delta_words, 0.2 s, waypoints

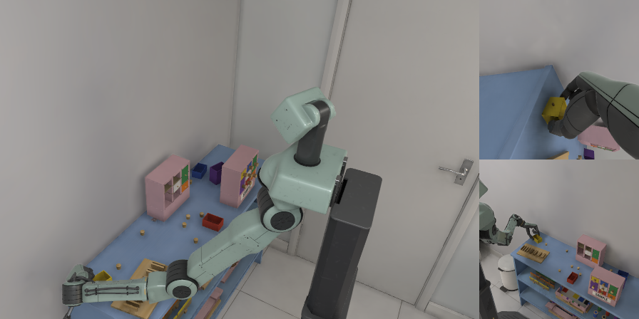R -442 1347 1055, 41 77 49, -77 0 64, 27, tips 20 24 148, 21 89 150, 8 52 80, -14 49 71. Base. Camera 1375, 4 57 82, 100 -8 0

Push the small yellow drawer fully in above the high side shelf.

R up 2 close 15t502522495i503478495m500500497r500501497
